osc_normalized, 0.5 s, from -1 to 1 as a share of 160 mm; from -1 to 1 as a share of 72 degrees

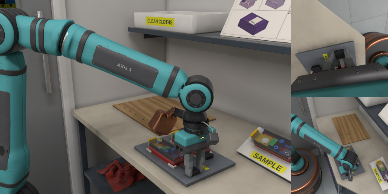R 478 -443 28, 0 0 -100, -100 3 0, 29. Camera -48 -973 482, 54 78 -31, 82 -57 -2

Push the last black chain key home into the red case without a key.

[0.001, 0.076, -0.001, 0.000, 0.000, 0.000, 0.62]
